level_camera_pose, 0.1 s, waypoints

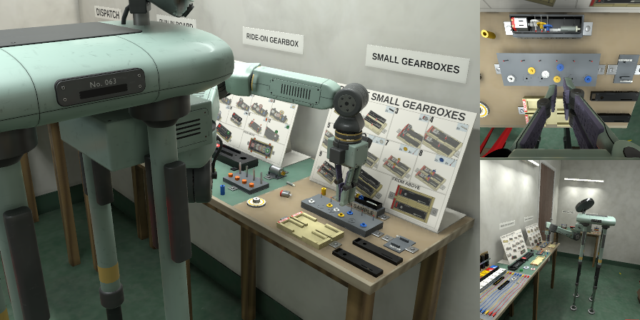R 254 549 1124, 0 100 0, 64 0 -76, 11. Base. Camera 628, 0 37 93, 100 1 0
R564637531500600500564500424011 B500500500

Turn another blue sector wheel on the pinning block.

R567641534 B499500500
